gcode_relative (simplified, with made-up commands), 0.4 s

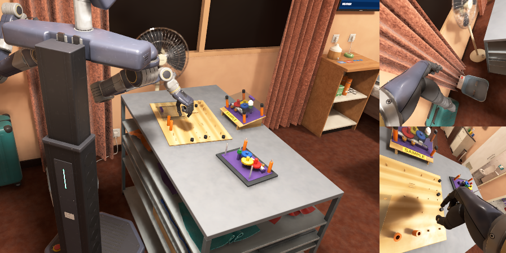R 385 -321 125, 0 0 -100, 13 -99 0, 14, tips 15 26 124, 15 67 125, 6 43 74, -10 40 65, -22 39 59. L 367 496 324, 0 0 -100, -100 0 0, 96, tips 15 12 123, 21 -106 124, 4 -106 125, -13 -107 122, -28 -104 102. Base. Camera -1013 -669 924, 84 19 -52, 28 -96 10

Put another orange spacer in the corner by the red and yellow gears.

T1 G91 G1 X4.5 Y57.8 Z-16.8 A-0.4 B-0.2 C-3.9 S14.0
